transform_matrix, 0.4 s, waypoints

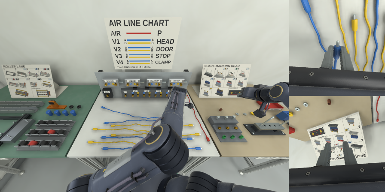R 441 -553 269, 68 -29 -67, 40 92 0, 25. L 430 -183 74, 0 0 -100, -97 25 1, 14. Base. Camera 55 -4 626, 74 -1 -67, -1 -100 0
right matrix: -0.617 0.398 0.679 0.441 0.268 0.918 -0.294 -0.553 -0.740 0.000 -0.673 0.269; gripper: 0.025
left matrix: -0.252 -0.968 -0.005 0.430 -0.968 0.252 0.004 -0.183 -0.003 0.006 -1.000 0.074; gripper: 0.014
base: 0.000 0.000 0.000

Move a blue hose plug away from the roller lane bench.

right matrix: -0.617 0.397 0.679 0.441 0.267 0.918 -0.294 -0.553 -0.740 0.000 -0.672 0.269
left matrix: -0.213 -0.977 0.000 0.451 -0.977 0.213 -0.005 -0.207 0.004 -0.001 -1.000 0.024; gripper: 0.000
